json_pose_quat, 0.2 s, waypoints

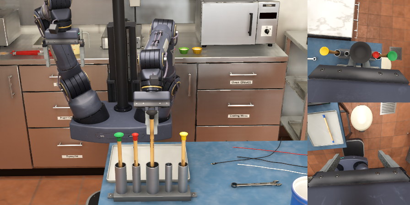R 418 -154 376, 0 0 -100, 0 -100 0, 110. L 676 151 240, 52 0 -86, 1 -100 0, 11. Base. Camera 1844 174 847, -92 -1 -40, -1 100 -1
{"right": {"position": [0.418, -0.154, 0.376], "rotation": [0.000, -1.000, 0.000, 0.001], "gripper": 0.110}, "left": {"position": [0.676, 0.151, 0.240], "rotation": [0.001, 0.963, 0.004, 0.269], "gripper": 0.011}, "base": [0.000, 0.000, 0.000]}

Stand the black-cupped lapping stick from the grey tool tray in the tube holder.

{"right": {"position": [0.419, -0.154, 0.376]}, "left": {"position": [0.676, 0.152, 0.177], "rotation": [0.000, 0.963, 0.009, 0.269], "gripper": 0.000}, "base": [-0.001, 0.000, 0.001]}
